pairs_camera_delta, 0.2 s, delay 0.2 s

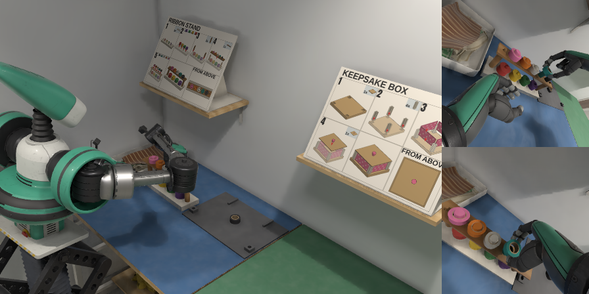R -192 79 2000, -3 87 49, 69 -34 64, 34, tips 15 21 124, 24 70 125, 6 70 125, -10 42 56, -22 42 51. L -374 130 2032, 71 53 -47, -61 11 -79, 22, tips 15 -28 124, 21 -66 126, 4 -66 125, -13 -66 122, -27 -68 109. Base. Camera 1165, 1 -88 -47

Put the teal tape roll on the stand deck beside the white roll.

R: position x=+0 y=+8 z=+4 grip=-15 thumb thumb_x=+2 thumb_y=+18 thumb_z=-4 index index_x=-1 index_y=-10 index_z=-2 middle middle_x=-1 middle_y=-7 middle_z=-2 ring ring_x=+0 ring_y=+0 ring_z=+0 little little_x=+0 little_y=+0 little_z=+0 | L: position x=+0 y=+0 z=+0 grip=+1 index index_x=+0 index_y=+0 index_z=-1 middle middle_x=+0 middle_y=-1 middle_z=+0 little little_x=+0 little_y=+0 little_z=+0 | base forward=+0 left=+0 turn_left=+0.0
